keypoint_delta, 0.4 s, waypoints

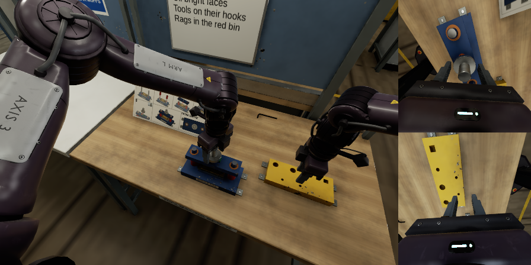R 322 536 295, 0 100 0, -40 0 -92, 33. L 50 534 373, 0 100 0, 73 0 68, 64. Base. Camera 668, 0 75 66, 100 0 0

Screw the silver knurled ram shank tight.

R500500500500500501500500501 L499501501433499526569499473 B500500500
